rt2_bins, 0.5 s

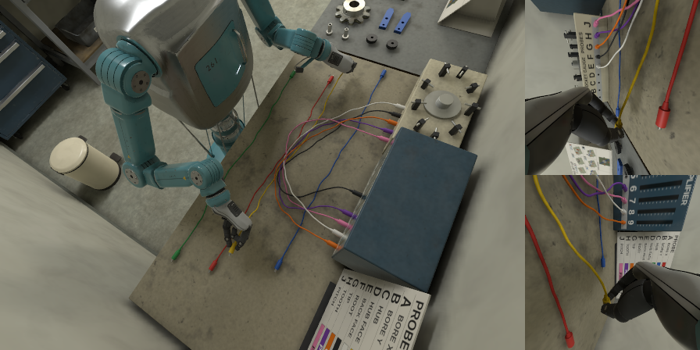R 433 -445 78, 11 -72 -68, 99 15 1, 2, tips 14 34 124, 16 58 126, 7 44 64. L 446 291 61, 13 71 -69, -98 18 0, 2, tips 14 -34 125, 16 -58 126, 6 -44 64. Base. Camera 637 -437 821, -30 26 -92, 85 51 -13

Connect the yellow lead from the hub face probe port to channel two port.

0 160 205 155 115 147 197 255 128 128 128 129 128 128 128 128 128 159 118 151 141 146 61 255 128 128 128 128 128 128 128 128 128 128 128 128
